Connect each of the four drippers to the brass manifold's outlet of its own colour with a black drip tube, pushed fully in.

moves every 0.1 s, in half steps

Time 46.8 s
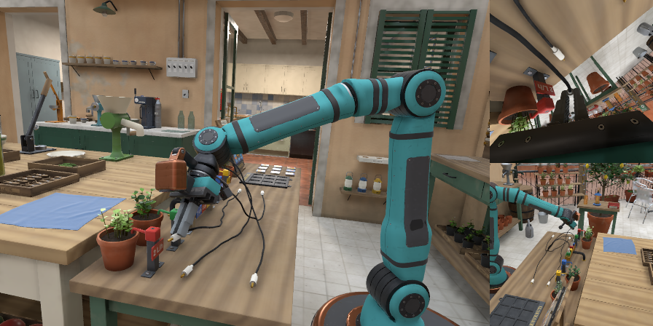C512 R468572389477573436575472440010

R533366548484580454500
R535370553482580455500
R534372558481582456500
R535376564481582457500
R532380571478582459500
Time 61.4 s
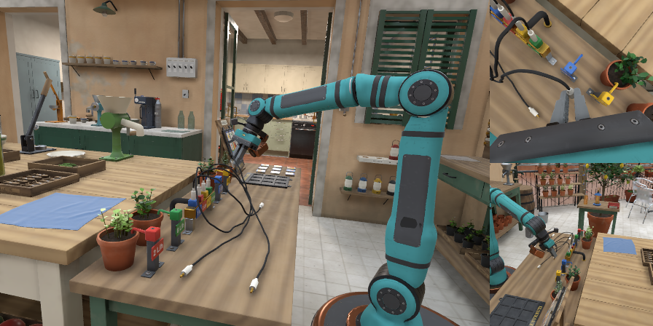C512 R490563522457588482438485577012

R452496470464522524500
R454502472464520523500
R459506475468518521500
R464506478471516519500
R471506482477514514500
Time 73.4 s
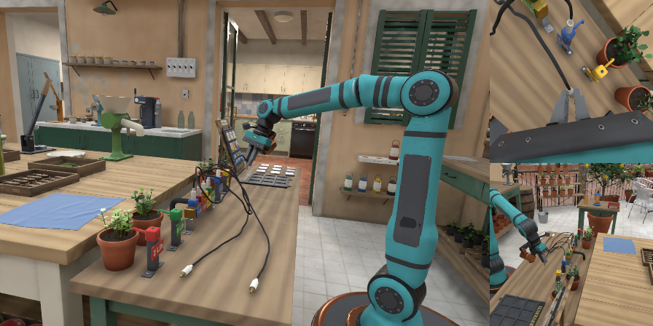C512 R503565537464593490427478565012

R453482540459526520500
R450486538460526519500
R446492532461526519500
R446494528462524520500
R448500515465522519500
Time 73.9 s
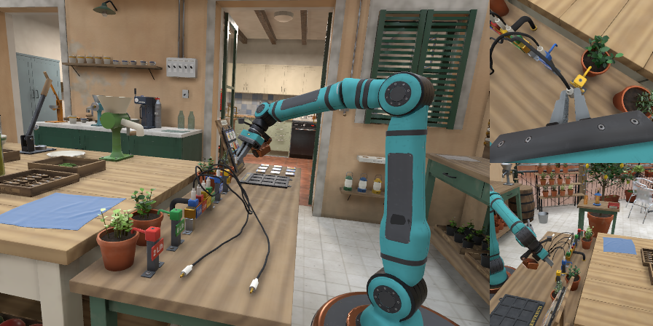C512 R493563545449582474443490582012

R455504508469520517500
R464506500474518514500
R472506497479514511500
R481506494486510508500
R488504493490506506500
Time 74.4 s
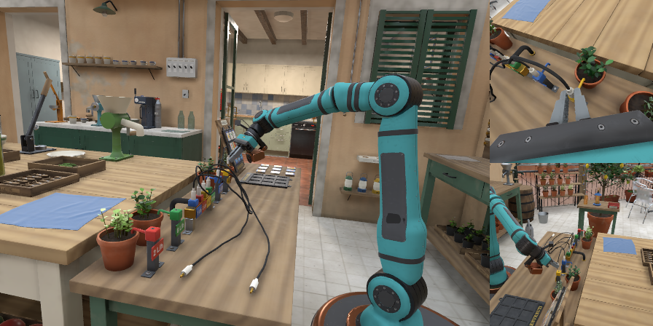C512 R485565546438571467454501589012

R494502494494504503500
hold
R501498498
hold
hold
R501502498500498500500
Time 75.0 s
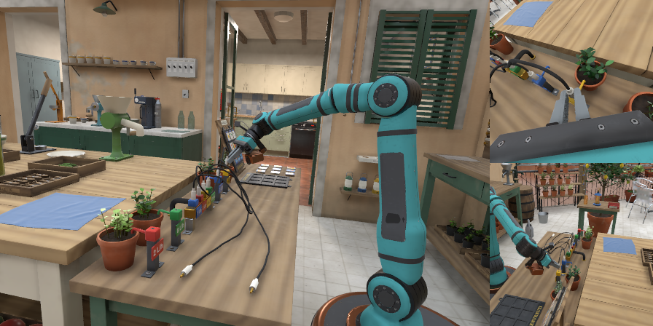C512 R484565545436569466455503589012

R500508500500494500500
R500514500
R500518500
R503518499
R504520497
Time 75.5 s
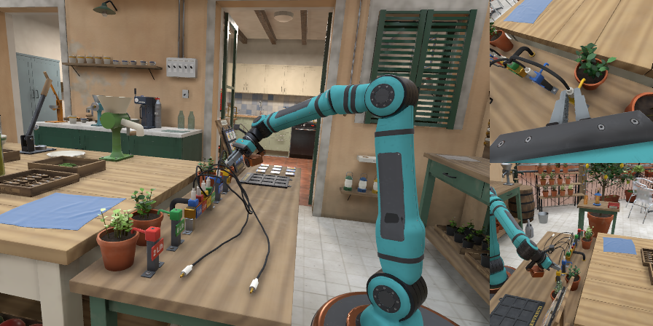C512 R484569546437569464453503588012

R504526497
R501536498
R501542498
R501548498
R501548498
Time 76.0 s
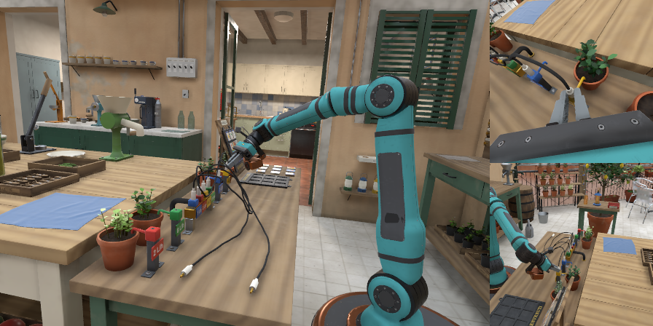C512 R484572546434566464453502588013

R502540496
R501524498
R501508498
R501496498
R502488496
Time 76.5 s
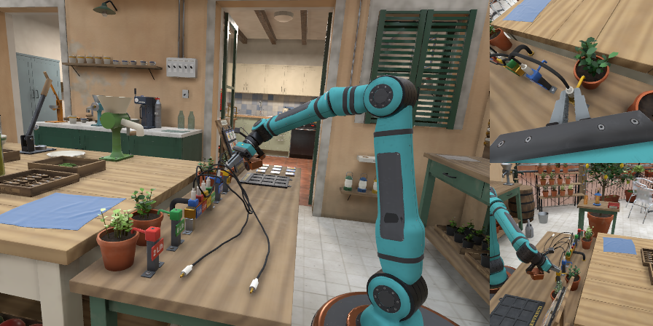C512 R484572546437568463453503588012

R502486496
hold
R504484497
hold
hold
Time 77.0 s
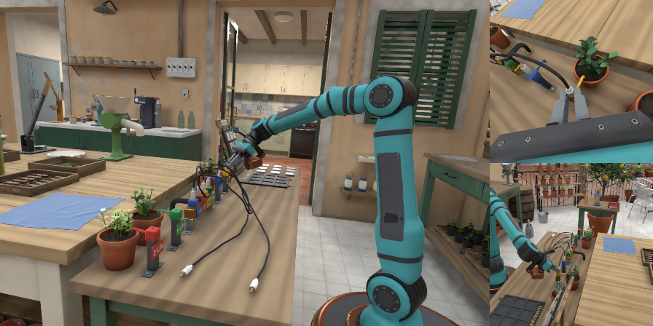C512 R484572545438570464453503588012

R503486499501500503514
hold
R504492500499500502500
hold
R507494499
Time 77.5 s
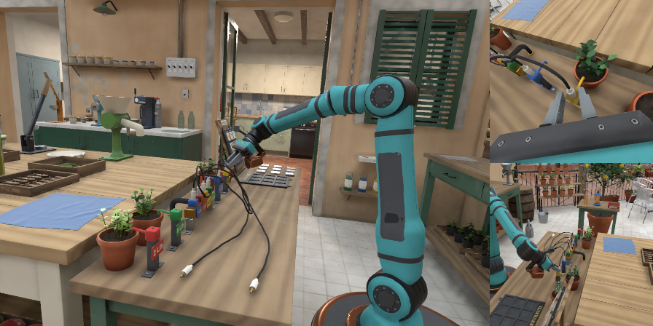C512 R484570546437569464453502588026

R519484499502498501500
R538468489507488504500
R563452468518476510500
R581446442528460516500
R590448414535448519500
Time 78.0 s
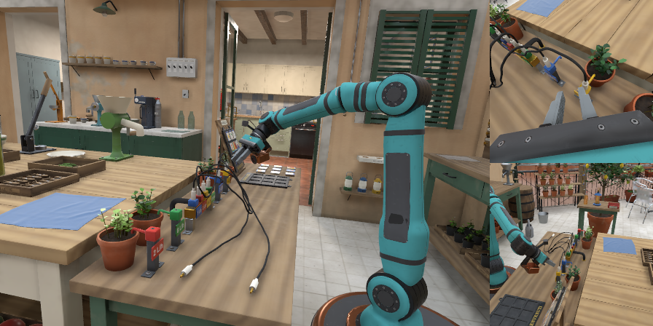C512 R494563540439569463441491580026

R587456395540440523500
R581464381542436524500
R576472373543434528500
R570478369542432528500
R565484365541432528500
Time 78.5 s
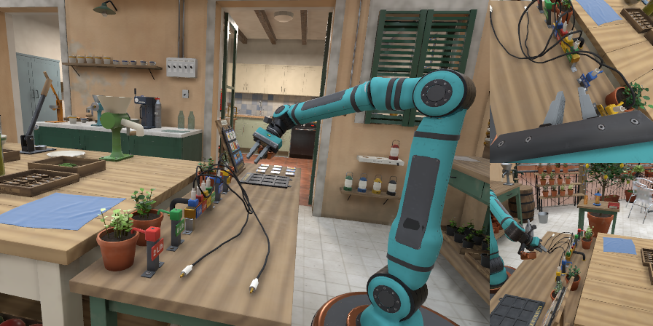C512 R509557516444571457418459539026

R559488361540432528500
R555492359539432532500
R551494358538430533500
R544498356537430533500
R539502356536430534500
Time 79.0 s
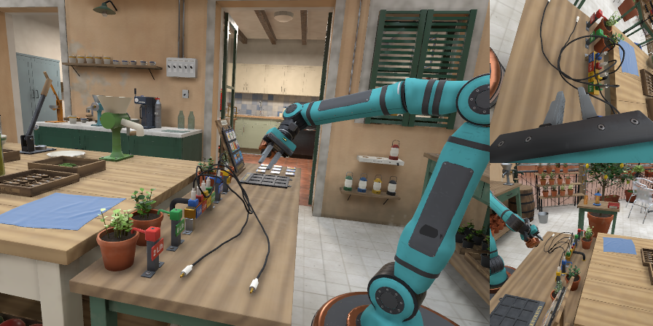C512 R520556487451572451424437484026

R534506353536428535500
R530510355533428537500
R524514354532428540500
R520516356530428541500
R514518354530428541500
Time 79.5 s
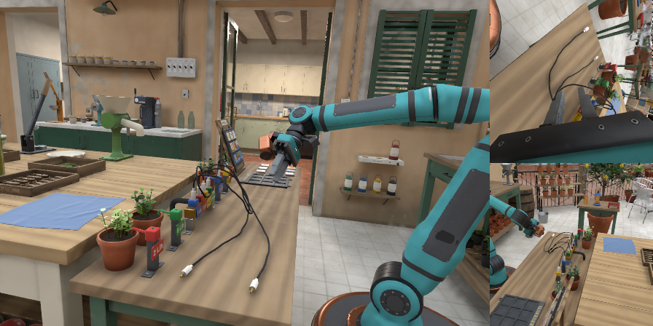C512 R525559457458573446463432437026

R508522354529428541500
R502526354527428542500
R499528356525428543500
R491530358524428543500
R487534358523428544500
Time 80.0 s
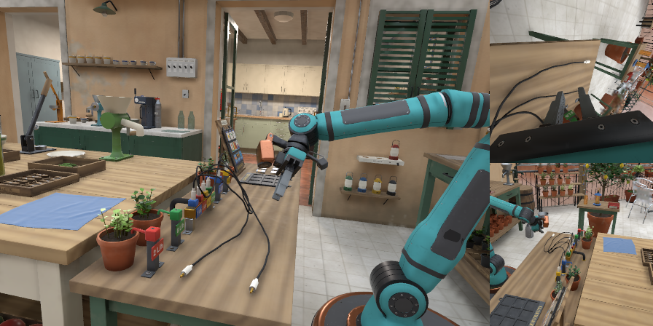C512 R524565428466573441519444420026

R479538359521428546500
R475542360519428546500
R468546364518430546500
R463550368516430546500
R458556374514432547500
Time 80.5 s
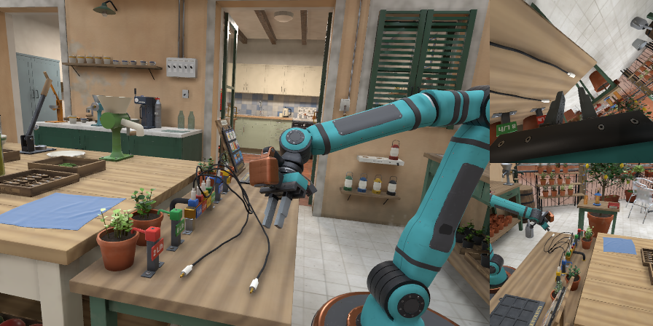C512 R519574400473572436571470437026

R457560382513434547500
R460562399511442542500
R465558420508452535500
R473550444505462527500
R481542467504472518500
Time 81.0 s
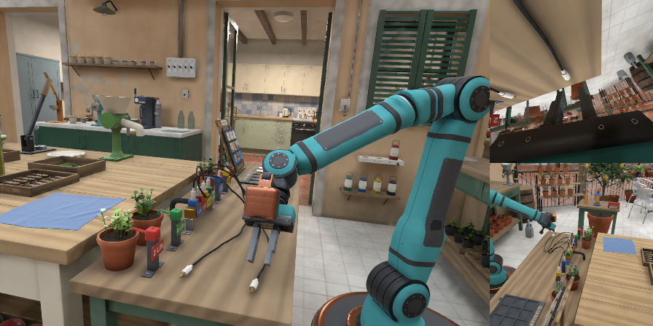C512 R511586382479571433594496467026

R489528483502482512500
R496516493
hold
hold
hold
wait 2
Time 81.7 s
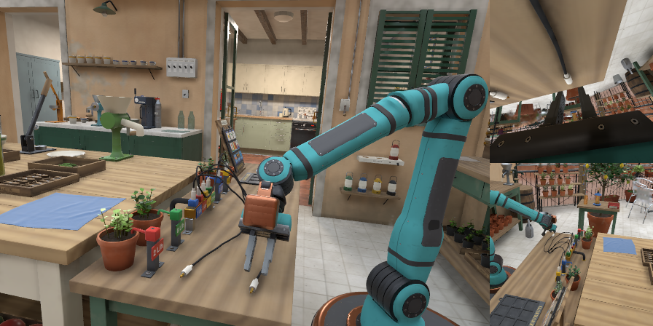C512 R510590381480571432596500472026

hold
hold
R501498502
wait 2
R502510501501500502500
R501520504
R501532504
R501536504
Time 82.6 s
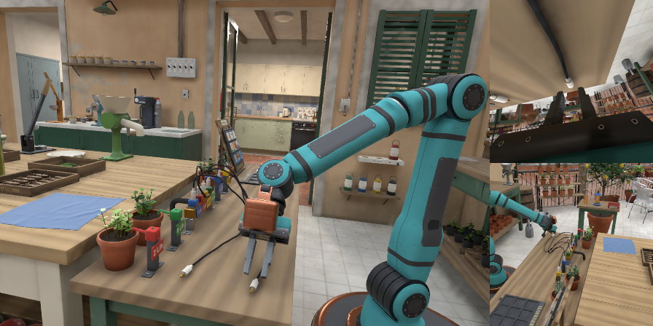C512 R510592381480571432596500472026

R502530501
R502522501
hold
hold
hold
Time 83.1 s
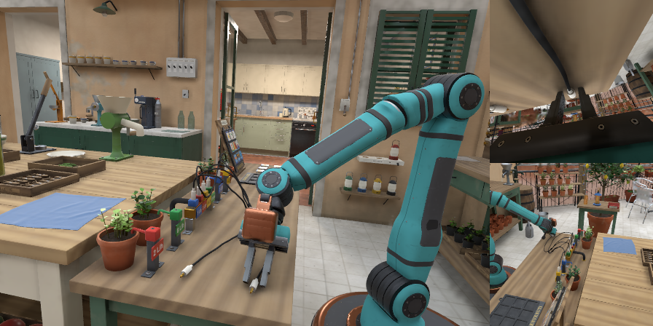C512 R510597381480571432596500472026

R502498499500500500474
hold
hold
hold
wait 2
R501484502504498501500
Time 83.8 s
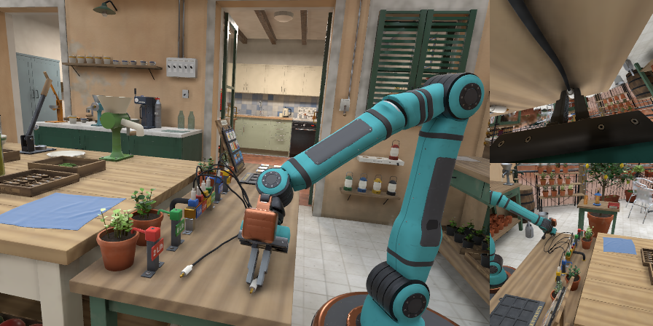C512 R510597381480571432596500472012

R499468502509496504500
R492448507520490505500
R487436512529486506500
R476430519538482509500
R469430526544480510500
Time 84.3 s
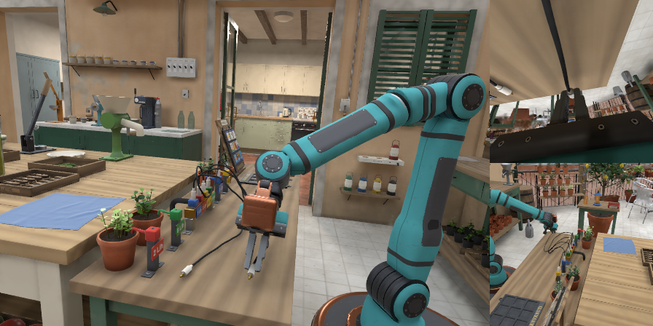C512 R508588383482579442598507479012

R463434530545478511500
R457438534546478510500
R452442537546480510500
R449448539545480510500
R448452541545480510500
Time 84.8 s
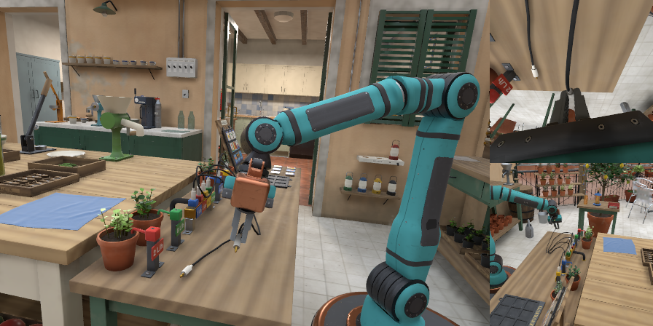C512 R499576389483593467598517498012

R449456543546478509500
R447460543546478509500
R447464544545478509500
R445466544545478511500
R444468544547478512500
